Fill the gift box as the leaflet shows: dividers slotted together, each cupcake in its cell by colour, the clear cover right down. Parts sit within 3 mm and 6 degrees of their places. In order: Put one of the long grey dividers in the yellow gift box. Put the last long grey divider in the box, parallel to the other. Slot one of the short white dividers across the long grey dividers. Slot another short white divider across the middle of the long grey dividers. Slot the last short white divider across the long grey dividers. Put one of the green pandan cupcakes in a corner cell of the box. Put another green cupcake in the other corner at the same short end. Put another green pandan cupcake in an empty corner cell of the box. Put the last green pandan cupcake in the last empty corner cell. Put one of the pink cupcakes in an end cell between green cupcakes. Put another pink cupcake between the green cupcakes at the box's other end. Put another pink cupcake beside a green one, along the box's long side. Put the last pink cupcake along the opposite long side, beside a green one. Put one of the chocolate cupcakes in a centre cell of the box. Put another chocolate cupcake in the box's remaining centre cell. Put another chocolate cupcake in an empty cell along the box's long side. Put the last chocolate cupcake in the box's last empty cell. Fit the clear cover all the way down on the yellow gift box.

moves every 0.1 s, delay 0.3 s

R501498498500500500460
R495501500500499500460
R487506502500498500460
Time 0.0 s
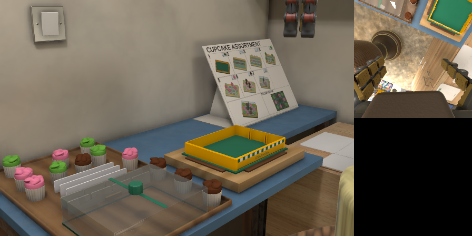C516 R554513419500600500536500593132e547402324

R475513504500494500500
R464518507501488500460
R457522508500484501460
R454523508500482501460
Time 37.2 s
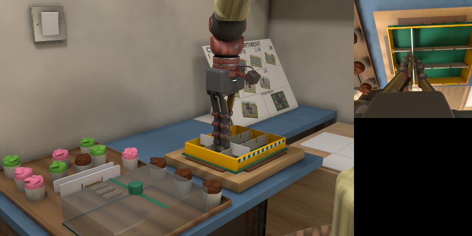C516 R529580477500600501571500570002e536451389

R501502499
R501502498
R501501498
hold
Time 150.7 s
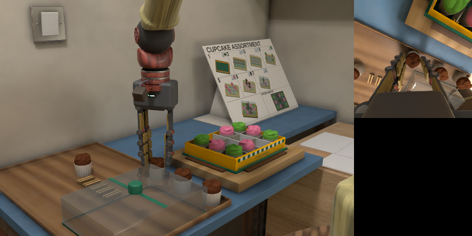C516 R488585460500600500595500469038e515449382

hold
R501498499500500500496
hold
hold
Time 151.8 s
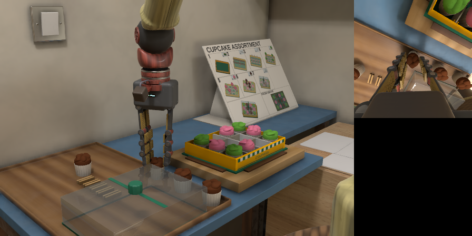C516 R488585460500600500595500469032e515450382

R528459512500499500500
R539468517499497500500
R547481522499496500500
R550490524500497500500
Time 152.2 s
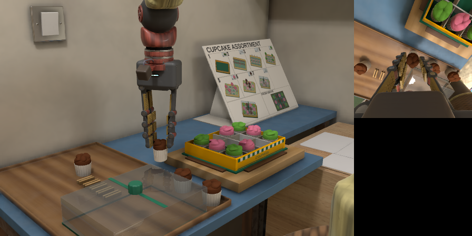C516 R492571461500600501595500469032e518442378

R550496522500497499500
R549498522500497499500
R544500519500497500500
R537501516501497500500
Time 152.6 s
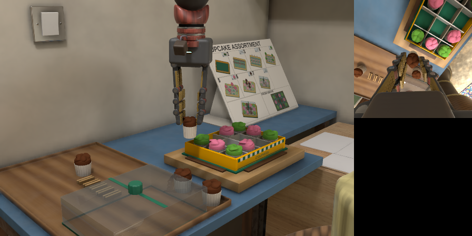C516 R511562470499600500596501474032e528441381

R526503510
R515504505
R506501502
R502499500
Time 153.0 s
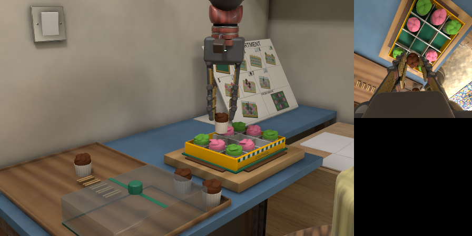C516 R529563480499600499598501478032e537446386

hold
R501498498
hold
hold
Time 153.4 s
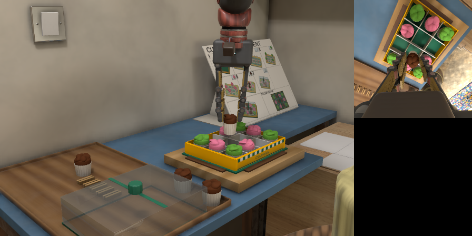C516 R533565482499600500598501479032e539448388

hold
R500506498
R500514498
R500521499
R501521499
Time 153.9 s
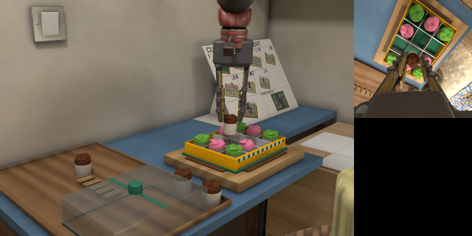C516 R534565482500600500598500479032e539447388

R501518498
R501512498
R500507498
R500505498
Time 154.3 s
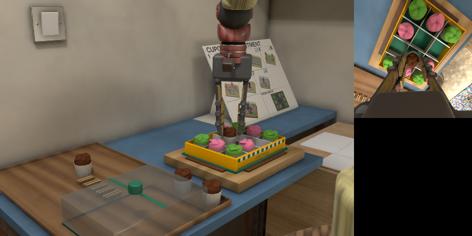C516 R534574482500600500598500479032e539452390

R500502499
hold
hold
R501500499500500500511
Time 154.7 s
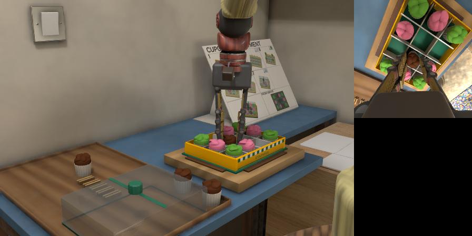C516 R534578481500600500598500479032e539454391

hold
hold
hold
hold
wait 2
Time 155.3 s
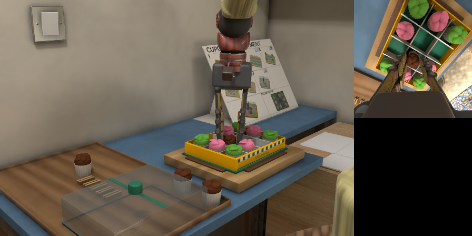C516 R533578481500600500598500479032e539455391

hold
hold
hold
R500491499
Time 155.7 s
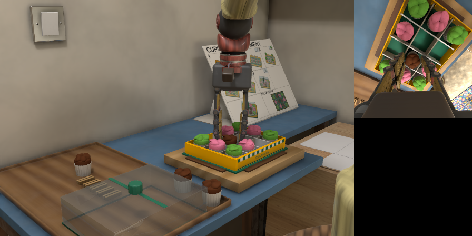C516 R534579482500600500598500479043e539455391

R499485499
R493481497500499500500
R484483495500498500508
R470486493500494500500
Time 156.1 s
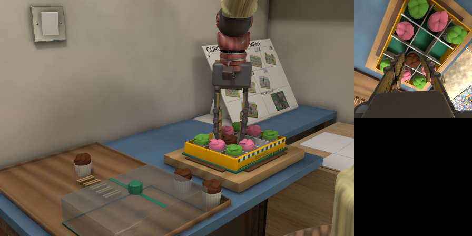C516 R533577482500600500598500479043e539454391

R458490490500489500500
R451493490500487500500
R450495490500486500500
R450497489500486500500
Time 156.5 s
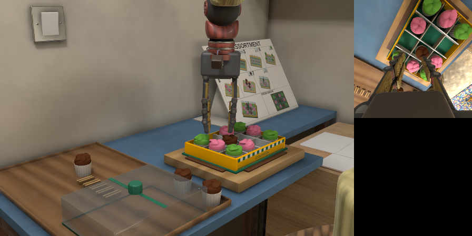C516 R524571480500600500599500485045e535450389

R451497489500487500500
R450497489500487501500
R450498489500486501500
R450498489500486501500
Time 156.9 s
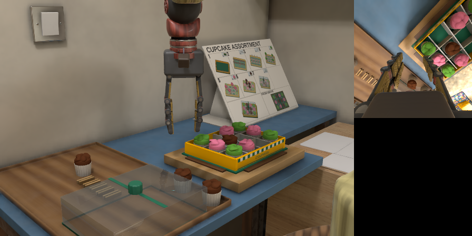C516 R501570475501600500600499506051e524449386

R450498490500487501500
R450498490500487501500
R450499489500486500500
R451499489500486500500
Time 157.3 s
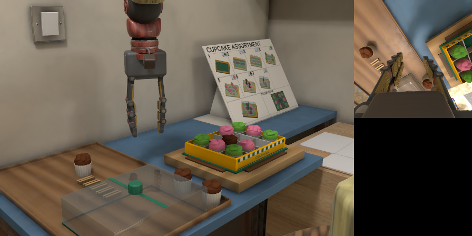C516 R479569471500600500596500526051e513450384

R453501489500487501500
R459501492500490501500
R467502493500492501500
R478505494
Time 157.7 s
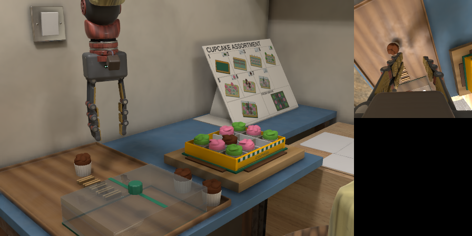C516 R457570467501600500589499546051e501455382

R488505496
R495502497
hold
hold
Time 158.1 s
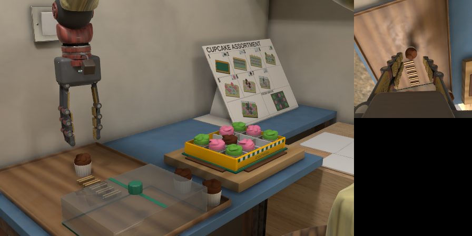C516 R445572465500600500584500554051e494460382

hold
R501505499501499500500
R501513499
R501519498
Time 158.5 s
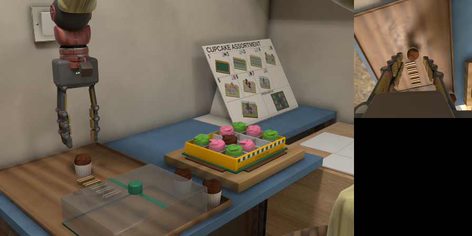C516 R443573465500600500584500554051e493461382

R500520498
R501517498
R501511498
R501505498
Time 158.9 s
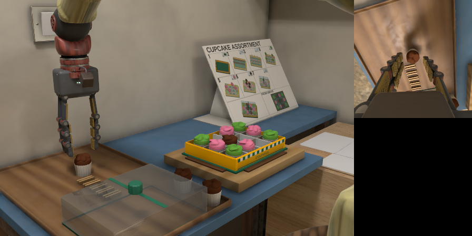C516 R443580465500600500584500555051e492464383

hold
hold
R501497499500500500479
hold
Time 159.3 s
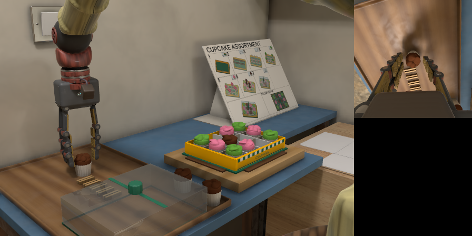C516 R443585465500600500584500555051e492467384

hold
hold
hold
hold
hold
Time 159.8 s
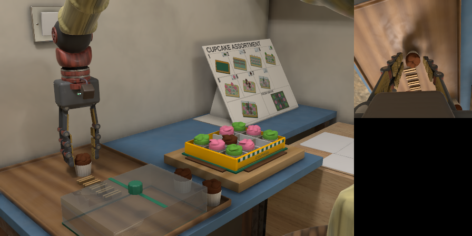C516 R443585465500600500584500555051e492467384

hold
hold
hold
hold
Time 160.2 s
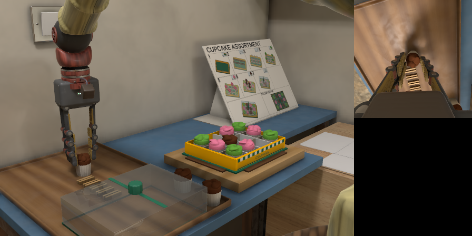C516 R443584465500600500584500555035e492467384

R501499498500500500497
R501499498500500500497
hold
R502500497
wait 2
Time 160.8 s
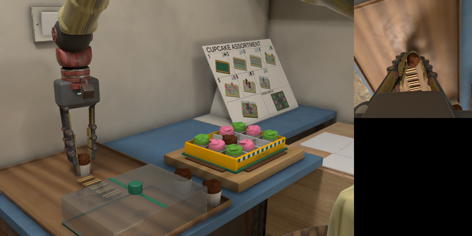C516 R443584465500600500584500555033e492467384

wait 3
R501491499
R503481499
R509466501
R518459503500497500500
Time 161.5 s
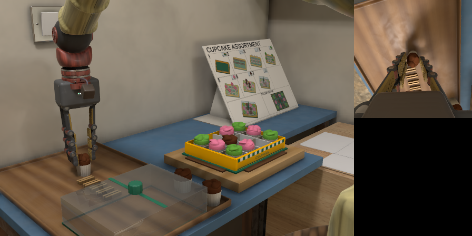C516 R443584464500600500584500555033e492467384

R530460507500491500500
R540469509500486500500
R547478511500484500500
R549486512499482500500
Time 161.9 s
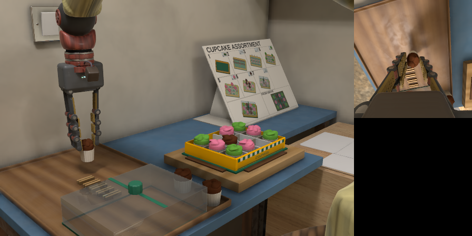C516 R447573465500600500583500556033e495459382

R550492511499482500500
R549495511500482499500
R550496511501482499500
R550496511500482500500
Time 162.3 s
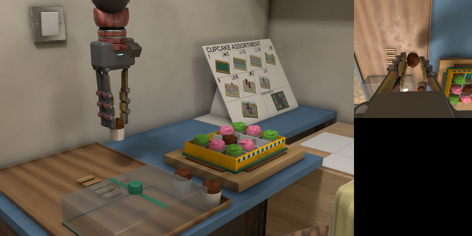C516 R466563470499600500567500574033e506451382

R550497511500482500500
R550498512500481499500
R550498511500481499500
R550498511500482500500
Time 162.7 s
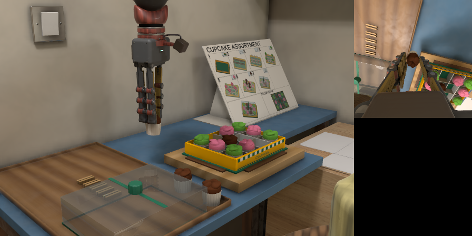C516 R488562476499600500544501590033e517449385

R550498511501482500500
R550498512501482499500
R549499511500482499500
R547500511500483500500
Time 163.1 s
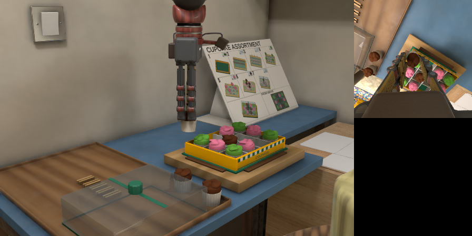C516 R510562482499600499518501598033e528449388

R542501509501485500500
R535501507501488499500
R525502504500493499500
R515503502
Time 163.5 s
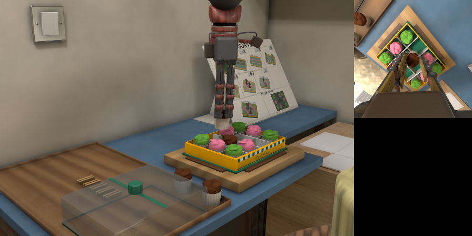C516 R529563487499600499494501600033e538452391

R507502500
R502498500501500500500
hold
hold
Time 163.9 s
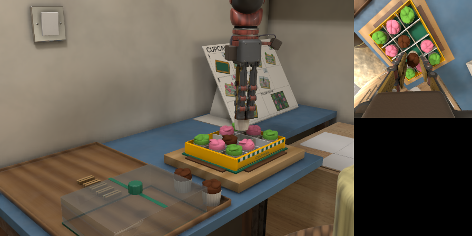C516 R543565490500600499479501598033e543455393

hold
hold
hold
hold
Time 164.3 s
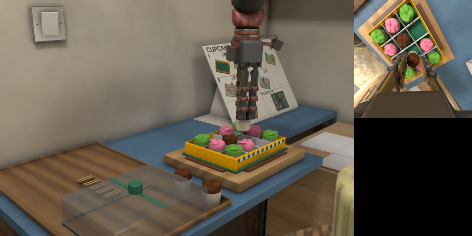C516 R543565491500600500479500598033e543455393

R500497498
hold
R500497499
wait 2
R501506498
R501514498
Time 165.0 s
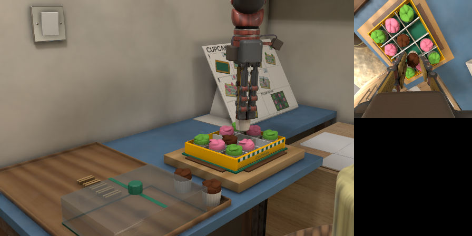C516 R543565491500600500479500598033e543455393

R501520498
R500521499
R500518499
R500512498
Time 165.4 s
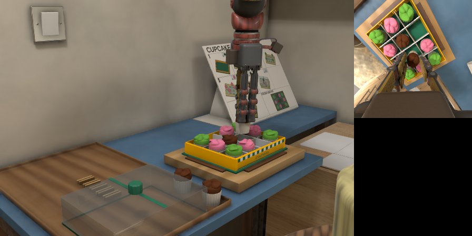C516 R543568491500600500479500598033e543457394

R501507498
R501505498
R501502498
hold
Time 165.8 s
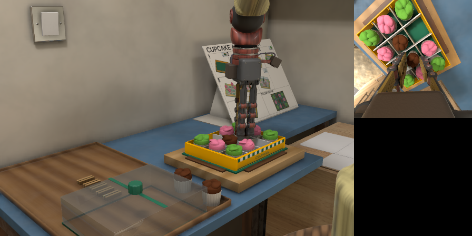C516 R543576491500600500479500598033e543461396

hold
R500500498500500500510
hold
hold
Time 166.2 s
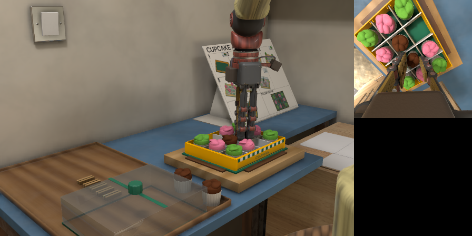C516 R543578491500600500479500598033e543462396

hold
hold
R501497499
hold
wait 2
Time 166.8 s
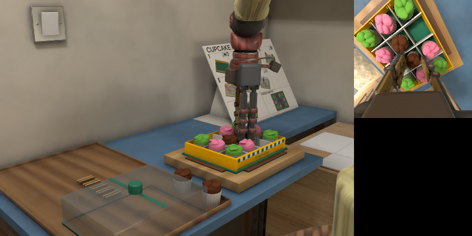C516 R543579491500600500479500598042e543462396

hold
R500492499
R500485498
R498481492
R495483483500500500509
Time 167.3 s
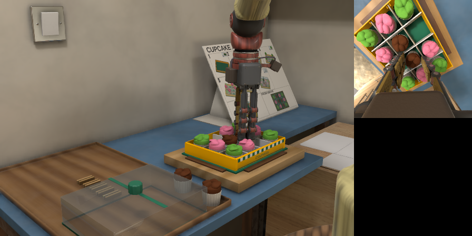C516 R543578491500600500479500598043e543462396

R490486471500498500500
R485489460500497500500
R482492454500497500500
R481494452500497500500
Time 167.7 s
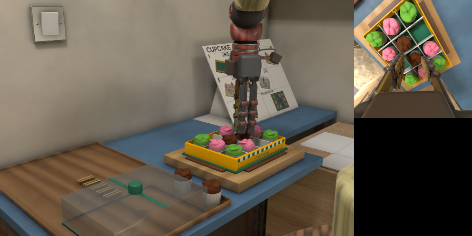C516 R542573489500600500479500598043e543456393

R482497451499496500500
R482498452499496500500
R482498453499496500500
R482498452499496501500
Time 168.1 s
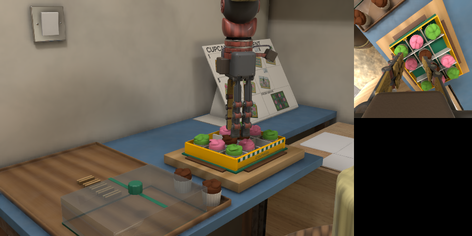C516 R534569469500600501474499597051e539441381

R482499452499497501500
R483500454499497500500
R485502461499497500500
R489504468499497500500
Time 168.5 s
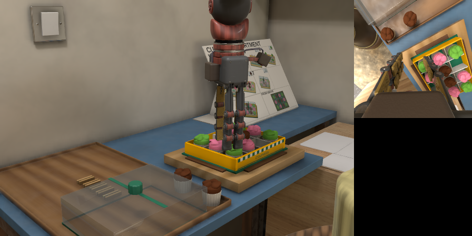C516 R527569451500600501469499595052e535431369

R493505478
R496505487
R498503494
hold
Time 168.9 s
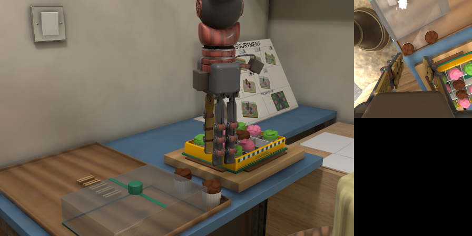C516 R519571432500600501464499593052e532426360

hold
hold
R500504498
R499512498
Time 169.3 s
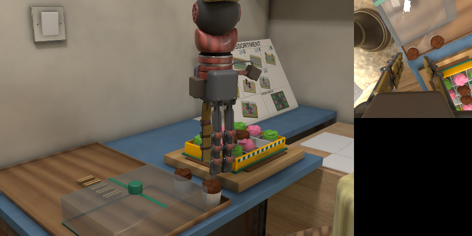C516 R518573428500600500464500593052e532426360

R499519499
R500521499
R500517499
R500511499
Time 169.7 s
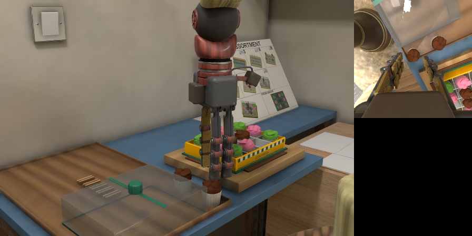C516 R518577428500600500464500593052e531427361

R501504498
R501500498
hold
R500498499500500501478
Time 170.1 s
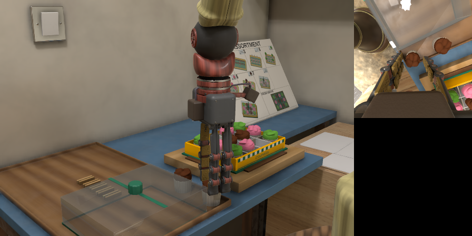C516 R517584428500600500464500593052e530432365

hold
R501498499
hold
hold
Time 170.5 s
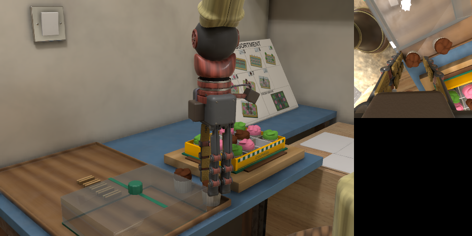C516 R517584428499600500464500593052e530432366

hold
hold
hold
hold
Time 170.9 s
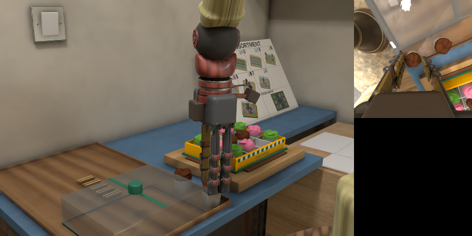C516 R518584428499600500464500593040e531432366

hold
hold
hold
R501489499
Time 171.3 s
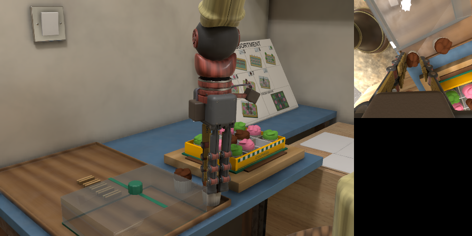C516 R518584428499600500464500593034e530432366

R502478500
R506465507
R511459515500501500500
R518461528500503500500
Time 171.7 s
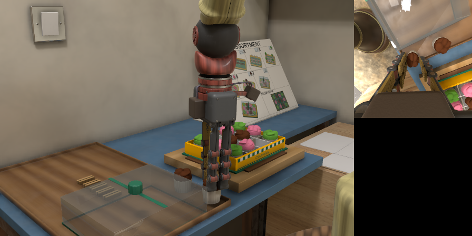C516 R518582429499600500464499593033e531431365

R524470536500504499500
R528481543500504499500
R530488545500504500500
R531494545500504500500
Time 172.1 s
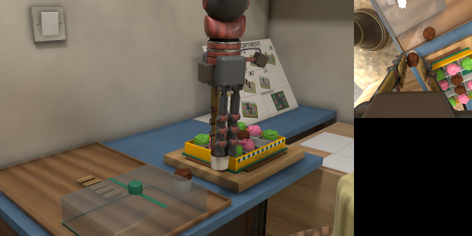C516 R522568435499600501466499594033e534425361

R531497545501504500500
R531499544501504500500
R530499543501504499500
R527501539501504499500
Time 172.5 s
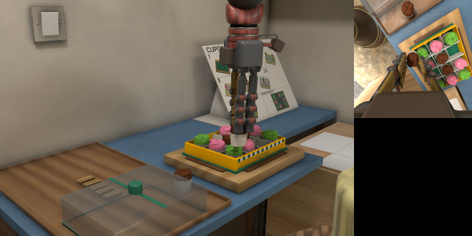C516 R536562458499600500472500596033e540431371

R522502532501503500500
R516503522501502500500
R509503513
R504502505
